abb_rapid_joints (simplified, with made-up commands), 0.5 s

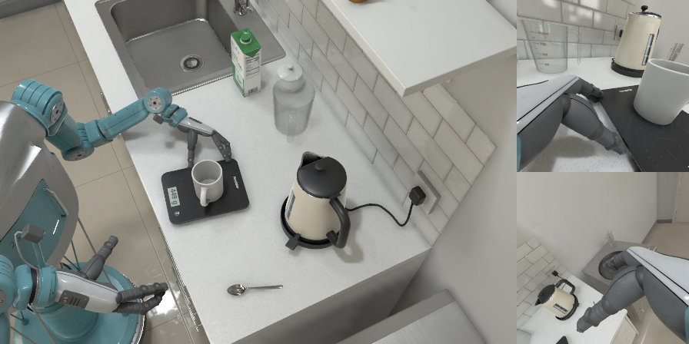R joints 93 29 -30 106 65 -99 108, 516 -99 1358, 23 83 -50, 91 -37 -20, 96, tips 15 -12 123, 21 106 124, 4 106 125. L joints -6 13 44 118 63 -71 16, 409 398 928, 42 -64 -64, -86 -50 -7, 92, tips 14 5 125, 23 -103 125, 3 -101 125. Torso joints 320. Camera 825 -370 2197, -18 52 -84, 94 33 0
T_ROB_R: MoveAbsJ [93.4,28.8,-30.2,105.8,64.5,-99.2,107.9], v10, fine, tool0;
T_ROB_R: g_MoveTo 96.0;
T_ROB_R: Set_thumb [15.0,-12.0,123.1];
T_ROB_R: Set_index [21.2,105.6,124.3];
T_ROB_R: Set_middle [4.0,106.3,125.3];
T_ROB_L: MoveAbsJ [-5.9,13.3,43.9,118.4,63.4,-70.8,16.2], v10, fine, tool0;
T_ROB_L: g_MoveTo 91.7;
T_ROB_L: Set_thumb [13.5,4.7,125.1];
T_ROB_L: Set_index [22.7,-102.6,125.4];
T_ROB_L: Set_middle [3.0,-101.3,125.0];
Set_torso [319.8];

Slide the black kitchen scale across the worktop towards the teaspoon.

T_ROB_R: MoveAbsJ [93.4,28.8,-30.2,105.8,64.5,-99.1,107.9], v10, fine, tool0;
T_ROB_L: MoveAbsJ [-5.8,12.8,42.8,119.0,62.4,-70.9,17.0], v20, fine, tool0;
T_ROB_L: g_MoveTo 86.3;
T_ROB_L: Set_thumb [14.7,2.6,125.3];
T_ROB_L: Set_index [20.7,-98.3,126.7];
T_ROB_L: Set_middle [3.7,-99.6,125.3];
